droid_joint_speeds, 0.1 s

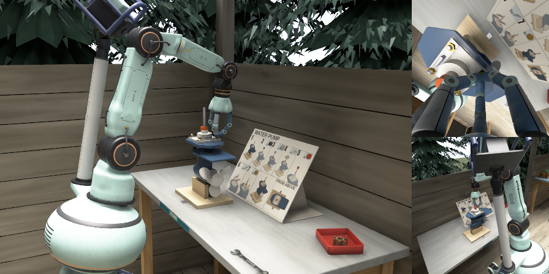R joints -5 -1 103 5 71 78, 379 53 999, -8 9 -99, 25 -96 -10, 0, tips 0 -7 144, 8 5 145, -7 4 144. Torso joints 141. Base. Camera -430 -1376 1313, 46 87 -20, 88 -47 0

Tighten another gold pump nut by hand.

[-0.01, -0.03, 0.03, 0.00, -0.01, 2.08, 1.00, 0.000, 0.000, 0.000, 0.000, 0.000, 0.000, 0.000, 0.000, 0.000, 0.000, 0.000, 0.000, 0.00]
